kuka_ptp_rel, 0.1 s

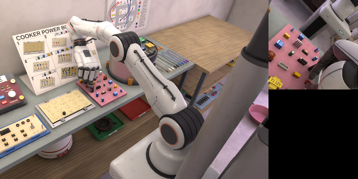R joints 6 65 44 -51 144 117, 650 -46 30, -4 17 -98, -100 6 5, 1, tips 21 50 177, 23 83 178, 9 61 105, -14 57 94, -31 55 84. Torso joints 471. Base. Camera -111 488 780, 49 -60 -64, -69 -71 15

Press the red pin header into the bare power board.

PTP_REL {A1 0.01, A2 0.14, A3 -0.03, A4 0.16, A5 -0.23, A6 0.15}
GRIP(0.7)
